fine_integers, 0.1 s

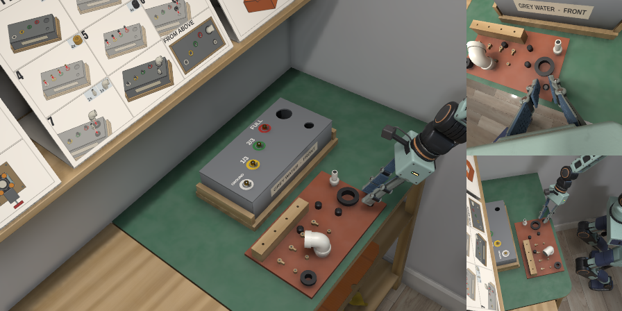R 453 87 852, 34 41 -85, 77 -63 0, 24. Base. Camera -160 704 1871, 64 -28 -71, -49 -87 -10
45252,8694,85204,-25446,-12053,-7306,2414,0,0,0

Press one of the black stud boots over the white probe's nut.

45235,8677,84475,-25421,-12017,-7322,2415,-12,-3,0
